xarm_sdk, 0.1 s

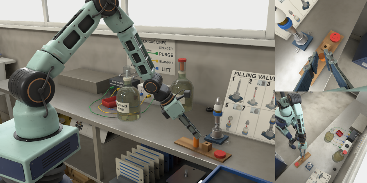R 505 -370 901, 30 -53 -79, -87 -50 1, 21. Camera -556 -679 1445, 84 45 -31, 46 -89 -4
arm.set_servo_cartesian([505.4, -369.6, 901.0, 179.4, -37.4, -59.7])
arm.set_gripper_position(130)

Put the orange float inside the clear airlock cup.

arm.set_servo_cartesian([506.6, -354.0, 930.0, 179.4, -37.4, -57.7])
arm.set_gripper_position(110)
